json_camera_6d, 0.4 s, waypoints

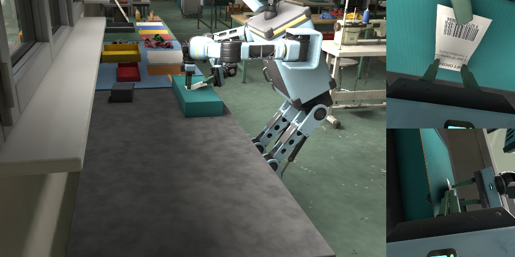R 67 -246 2111, -71 44 -56, -21 -88 -42, 0. L -27 -229 2095, -5 92 39, 17 39 -90, 52. Base. Camera 710, 2 -92 -40
{"right": {"position": [0.067, -0.246, 2.111], "rotation": [0.676, 0.178, -0.715, -0.213, -0.882, -0.420], "gripper": 0.000}, "left": {"position": [-0.027, -0.229, 2.095], "rotation": [0.985, -0.017, 0.174, 0.167, 0.393, -0.904], "gripper": 0.052}, "base": [0.000, 0.000, 0.000]}

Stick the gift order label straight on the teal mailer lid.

{"right": {"position": [0.067, -0.247, 2.111], "rotation": [0.675, 0.177, -0.716, -0.213, -0.882, -0.419], "gripper": 0.015}, "left": {"position": [-0.028, -0.225, 2.095], "rotation": [0.985, -0.016, 0.175, 0.167, 0.392, -0.905], "gripper": 0.052}, "base": [0.000, 0.000, 0.000]}
